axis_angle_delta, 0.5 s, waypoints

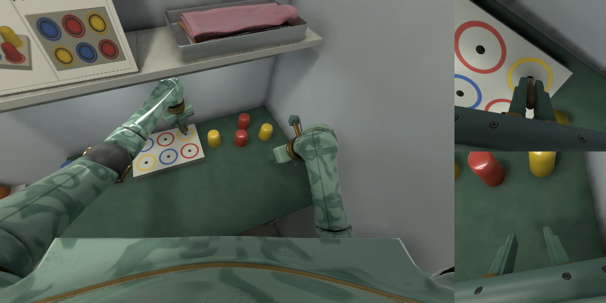R 420 -180 101, 39 15 -91, 35 -94 0, 40. L 574 188 57, 1 0 -100, 63 -77 0, 11. Base. Head 0 58. Camera 120 0 606, 53 0 -85, 0 -100 0

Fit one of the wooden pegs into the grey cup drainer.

right position: 0.0 0.0 0.0
left position: 0.0 -0.1 -1.5; rotation: 0.09 -0.58 -0.81 0.1; gripper: 0.0
base: 0.0 0.0 0.0
